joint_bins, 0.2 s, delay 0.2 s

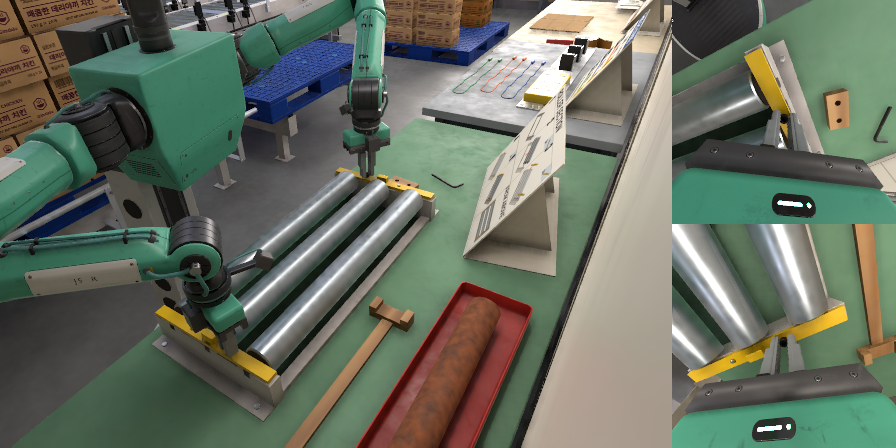R joints 97 80 -102 118 88 -85 153, 464 -433 927, 1 0 -100, 90 -43 1, 11. L joints -64 141 54 121 99 -64 -151, 481 174 927, -1 0 -100, 69 72 -1, 12. Torso joints 603. Base. Camera 855 -779 1517, -36 72 -59, 91 41 -6

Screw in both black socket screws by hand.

128 128 128 128 129 128 129 59 129 128 128 129 127 128 130 60 128 128 128 128
